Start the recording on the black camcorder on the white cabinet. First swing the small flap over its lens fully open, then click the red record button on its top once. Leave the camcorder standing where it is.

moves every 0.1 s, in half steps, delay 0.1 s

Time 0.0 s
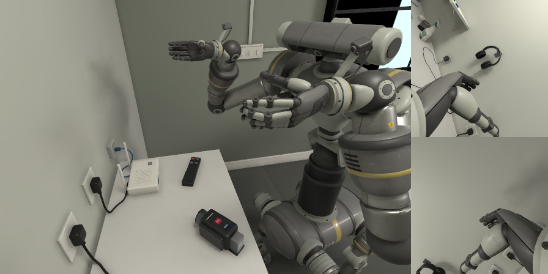C530 R483527436465483408406500535081t513490603i518589604m503590605r489590602l476588586e509604505 L519532345411485542545479587080t513510603i518411604m503411605r489410602l476412586e589607325

hold
Lt506497501i500497499m500499500
Lt531478501i501492497m500492499r500497499
Lt548452489i503479488m500481496r499489496l498496498
Lt542431472i504474481m500470487r497477488l495492494
Lt509426460i504477481m500472483r496475483l492487488
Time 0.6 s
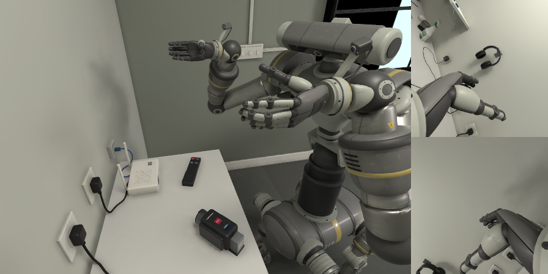C530 R483527436465483408406500535081t513490603i518589604m503590605r489590602l476588586e509604505 L519532345411485542545479587076t543491604i519402600m503401604r489406601l476411585e589607325

Lt489447468i502488488m500485489r497482486l492488488
Lt484472482i501496496m500492493r499493493l495494494
Lt494491493i499501501m500497498
Lt496504504i494520515m500520513r500509508l499501501
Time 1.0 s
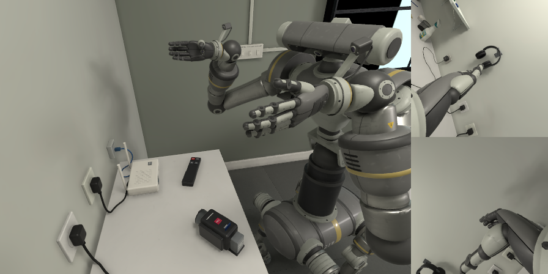C530 R483527436465483408406500535081t513490603i518589604m503590605r489590602l476588586e509604505 L519532345411485542545479587026t554417564i522382585m503375589r486381585l468400576e589607325

Lt492518511i492549523m500561515r502543517l502519510
Lt483530510i494567517m501583486r505576499l509552505
Lt474537501i498553506m502564461r505571466l513563480
Lt477529495i500529498m501529464r503540458l509543464
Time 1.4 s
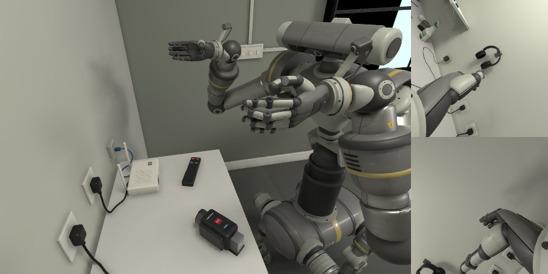C530 R483527436465483408406500535081t513490603i518589604m503590605r489590602l476588586e509604505 L519532345411485542545479587000t543431574i514427608m504434602r489426601l472424588e589607325

Lt485519495i500509498r501510472
Lt492509497i500504499m501502494l503501489
Lt497503498i500504499m501500496r500500495l501500496
Rm500499500 Lt499501499i500503499
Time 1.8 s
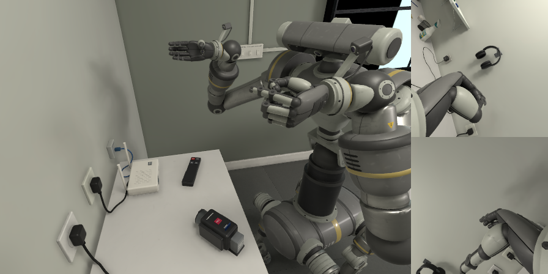C530 R483527436465483408406500535081t513490603i518589604m503590605r489590602l476588586e510604505 L519532345411485542545479587000t521461570i514456606m505463565r491466559l481467553e589607325

Ri498500500m500484499r500491501l500498501 Lt499501499m500500499l500500498
Ri496500500m500463488r500464495l502480506
Ri496500500m501453468r502446473l505455497 Lt498501499
Ri497500500m502465463r502457456l506449473
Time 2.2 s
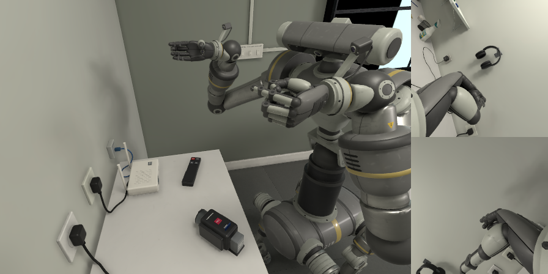C530 R483527436465483408406500535078t513490603i516589604m503571603r489576603l477582589e510604505 L519532345411485542545479587000t519462568i514459605m505463563r491466556l481467551e589607325

Rl503468461
Rm501496489l502490471
Rm500499495l500500486
Rm500500496r500501496
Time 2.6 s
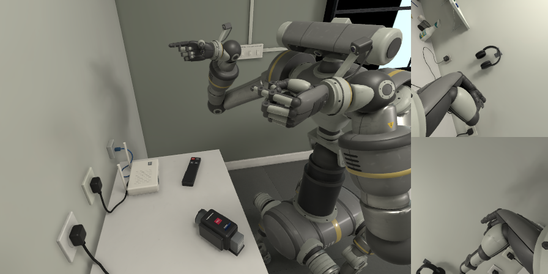C530 R483527436465483408406500535061t513489603i513589604m505536567r491533560l482532555e509604505 L519532345411485542545479587000t517463568i514459605m505463563r491466556l481467550e589607325

R501508496502498501500t500503501i500497501 L499506502497500498500
R498522489506494502500t500507501i500493501 L498518503491502496500
R495538482513488502500t500510501i500491501 L494532505484504491500
R494552474517484504500t500511500i500490500 L491542509478506487500
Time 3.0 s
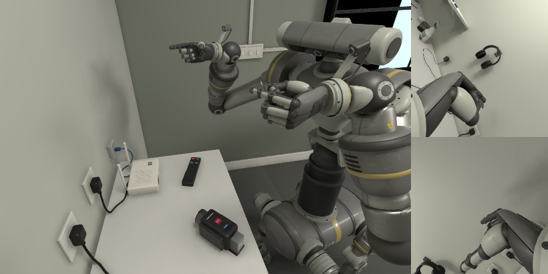C530 R483530435467484407406499533056t513492604i513585605m505536563r491534556l482532551e511606506 L519534346411488543545481587000t517463568i514459605m505463563r491466556l481467550e591608325

R492562470520482507500t500511500i500490500 L489550512473508483500
R491570467523480506500t500511500i500490500 L488554511471508482500
R490572466524478504500t500511500i500489500e528510540 L488556511468506483500
R489572463524478504500t500511500i500489500e522502538 L486558512468508483500
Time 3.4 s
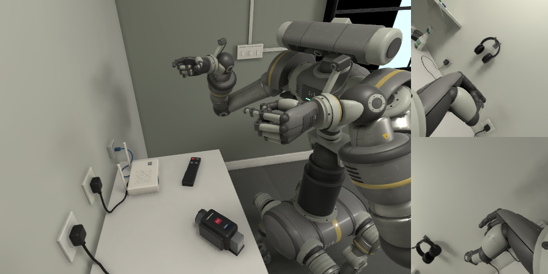C530 R482543429480497402402491520035t513506605i513572605m505536563r491534556l482532551e517612512 L516545348413507548548492588000t517463568i514459605m505463563r491466556l481467550e598609324

R488572465523478506500t500510500i500489500e517496531 L486558512469508481500
R488572465523478506500t500508500i500495500 L486558512469508481500
R486572464523478506500t500502500i500496500 L487558515468508483500
R486570464523478506500t500503500 L487556515470508484500
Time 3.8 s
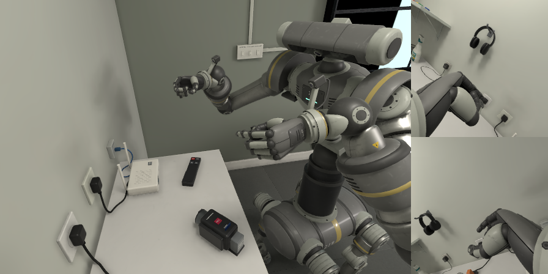C530 R480560421497514401401485501017t513518605i513560605m505536563r491534556l482532551e521612519 L514558351418530549552506585000t517463568i514459605m505463563r491466556l481467550e604609322

R489570463524478504500t500506499i500492499m500500499r500500499l501501499 L487556515470506484500
R489572463525478506500t500501500i500499500 L485558514468506483500
R489572463524478507500t500504499i500496499 L485558514469508481500
R489570463523478506500t500498500i500503500 L485558514469508481500e499490494
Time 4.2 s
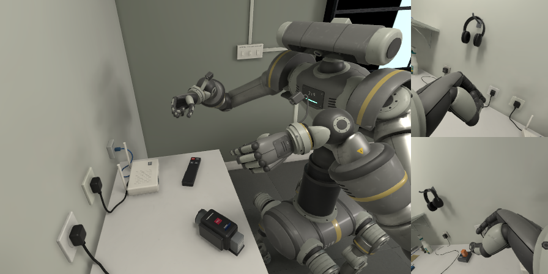C530 R478576412512532406403482482010t513523604i513555605m505536562r491534556l482533550e520608521 L511572354426551543558518579000t517463568i514459605m505463563r491466556l481467550e606608321

R490570461523480506500m500500501 L487558515468508483500e498492496
R492572463523480506500 L488558514468508483500
R493572461523478506500 L488558514471506482500
R493572461525478506500 L487558515471506482500
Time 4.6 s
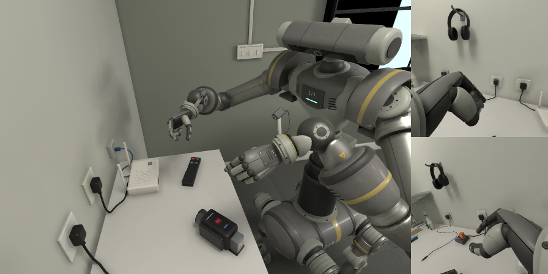C530 R476592405524548416408482464013t513521604i513558605m505536563r491534555l482533550e516606517 L508585357436570533566527570000t517463568i514459605m505463563r491466556l481467550e605607320

R496572461525478506500 L486558517468508483500
R499572460523478506500 L487560515468508483500
R500572458523478506500 L486560512469508481500
R502572460524478507500 L486560512469508481500
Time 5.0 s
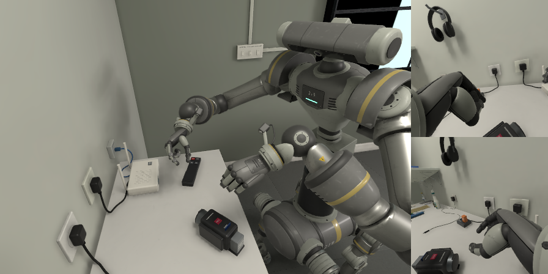C530 R476608396535563430417486446014t513521604i513558605m505536563r491534555l482533550e512607508 L506598359448584518574533559000t517463568i514459605m505463563r491466556l481467550e601608322

R504570459524480507500 L488560514470508484500e479502509
R507570459523480506500 L490562515470508484500
R509564460521480505500 L489556512472506485500
R509556467518482505500 L489548512476506486500
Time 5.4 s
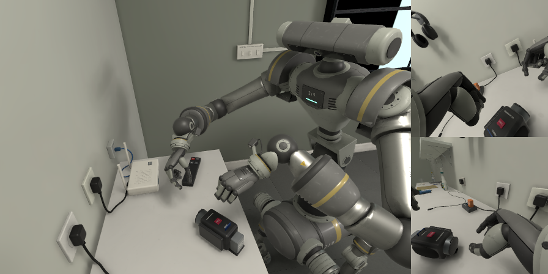C530 R477624388541575449427493432014t513521604i513558605m505536563r491534555l482533550e509608497 L504612362461592500581535547000t517463568i514459605m505463563r491466556l481467550e597609324

R507542476514488505500 L493536510481504489500
R505528482510492502500 L497524505486502492500
R502516490506496502500 L499514502493502495500
L499506502
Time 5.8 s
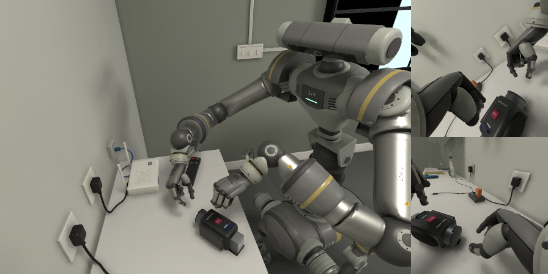C530 R479634383544581462435500424014t513521604i513558605m505536563r491534555l482533550e508608488 L502620363469594487586534539000t517463568i514459605m505463563r491466556l481467550e593611327

R502502501 L499502502500500500500
R502500501500500500500
R500500500
hold
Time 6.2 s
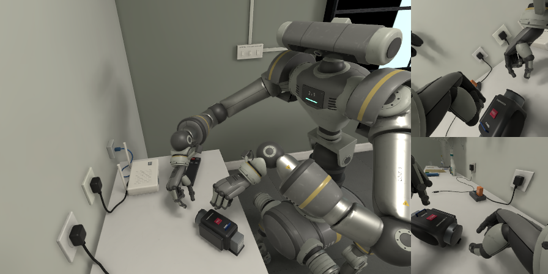C530 R479635382544582463435500424014t513521604i513558605m505536563r491534555l482533550e508608487 L502621363469594486586534538000t517463568i514459605m505463563r491466556l481467550e593611327

hold
R505516493e501502498 L492514504
R513542485498502496500e509514491 L478536511
R522554476496502495500 L475550512
R529550469495502497500 L485548507
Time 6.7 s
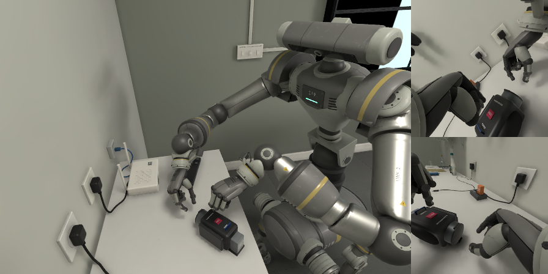C530 R480639381544581462435500424014t513521604i513558605m505536563r491534555l482533550e508610486 L500625364469594486586533538000t517463568i514459605m505463563r491466556l481467550e592613329

R530536472497502498500 L496538502
R526520477 L502528501e507506500
R516510484 L502518501
R510508490498500499500
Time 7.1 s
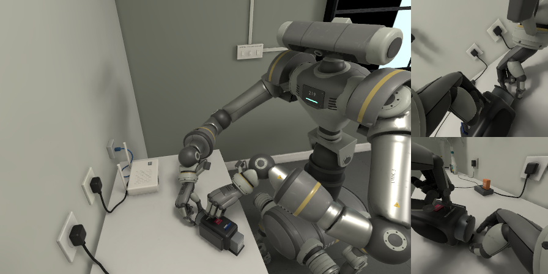C530 R486647375546579460434500425014t513521604i513558605m505536563r491534555l482533550e512614483 L498632365468594486586534538000t517463568i514459605m505463563r491466556l481467550e592616330

R505504493 L500518500
R502504497 Li500502499
Rt499500501
Rt498499501i499502501 Li500501500
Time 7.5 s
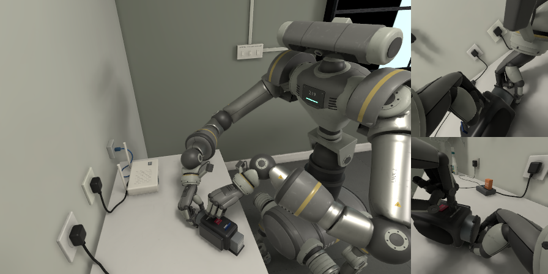C530 R488648373546579459434500425013t514521604i513558605m505536563r491534555l482533550e512615482 L498632365468594486585535538000t517463568i514458605m505463563r491466556l481467550e593616330

Rt499503500i500498500 Li500503499
Rt499500500i500496500
Ri500495500
Ri500496500 Li501503499
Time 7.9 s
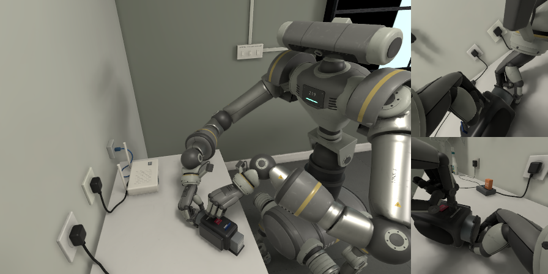C530 R488647373546579459434500425012t514522605i513556605m505536563r491534555l482533550e512615482 L498632365468594486585535538000t517463568i514458605m505463563r491466556l481467550e593616330

Rt499502500i500499500
Rt499507498i500495498m500500499r500500499 Li501504499
Rt500512497i501491497m500500497r500500497l500500498
Rt500513497i501489497
R498504499m500500497l500500498
Rm500500497r500500498l501500498
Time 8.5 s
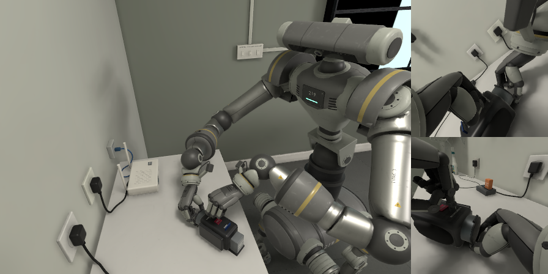C530 R488648373546579459434500425008t514524604i513552604m505536560r491534553l482533548e512616482 L498632365468594486585535538000t517463568i515459605m505463563r491466556l481467550e593616330

Ri501491497r500500498
Rm500500497r500500498l500500498
hold
R497502500t499511497m500500497r500500498l500500498
R491500506
R483498510 Li500504499
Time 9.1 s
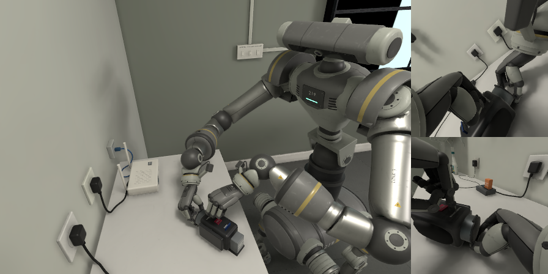C530 R488648373546579459434500425007t515525604i513551604m505537556r492534550l482533545e512615482 L498632365468594486585535538000t517463568i515459605m505463563r491466556l481467550e593616330

R479494517t499506499i501495499m500501498r500501498l500501499
R477488518t500501500i500499500m500501499r500501499
R475484519i500498500m500500501r500502500l500501500
R473476520t501502499i500496499r500501501l500500501
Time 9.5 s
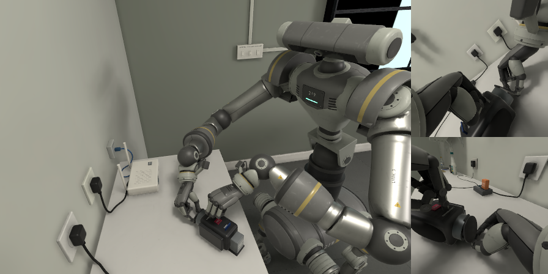C530 R484646377546579459434500425004t512528604i513551605m505537553r492534548l482534544e511614484 L498632365468594486585535538000t517463568i514459605m505463563r491466556l481467550e592616330

R475468522t501503499m500500502
R481464516
R485460511501500498500r500500501
R491458506t501504500i501495499
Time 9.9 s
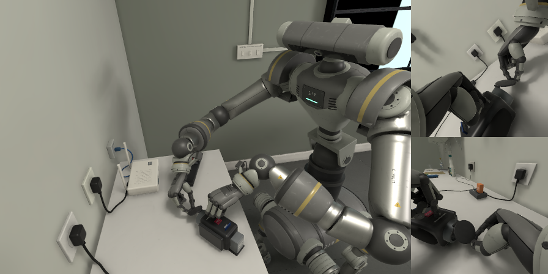C530 R480640381546579459434499425004t513527603i513551605m505537555r492535549l482534544e509611486 L498632365468594486585535538000t517463568i514459605m505463563r491466556l481467550e592616330

R497462500t501505499i501494498r500500499 Li501504498
R501472498t500502499i500497499r500500499
R502482497t499500500i500500499 Li501505498
R501490496t499499500i500501500 Li501506498
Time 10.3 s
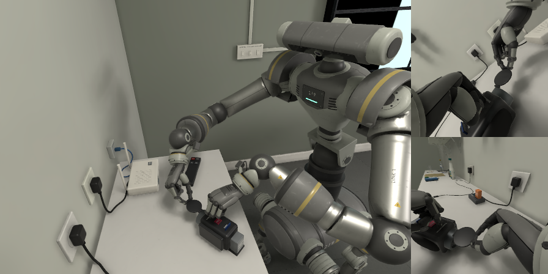C530 R479631382546579460434500425004t514528604i513551605m505537555r492535549l482534545e507608487 L498632365468594486585535538000t517463568i514459605m505463563r491466556l481467550e592616330

R500496497t500498500i500501500
Ri500501500
Rt500498500i500502500 Li501505498
Rt500494500i500506500m500500502r500500502l500500501
